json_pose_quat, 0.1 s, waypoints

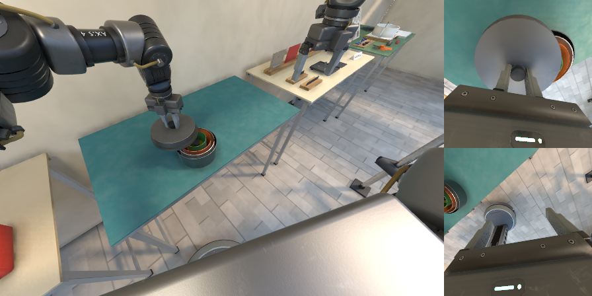R 493 -430 348, 0 0 -100, 0 -100 0, 110. L 597 37 171, 0 0 -100, -41 -91 0, 29. Base. Camera 124 -22 558, 61 -18 -77, -29 -96 0
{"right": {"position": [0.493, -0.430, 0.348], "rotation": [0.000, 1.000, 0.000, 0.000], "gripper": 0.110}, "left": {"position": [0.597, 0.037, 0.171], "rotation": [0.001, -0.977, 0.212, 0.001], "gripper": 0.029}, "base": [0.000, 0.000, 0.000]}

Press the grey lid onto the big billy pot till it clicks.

{"left": {"position": [0.584, 0.010, 0.168], "gripper": 0.000}}
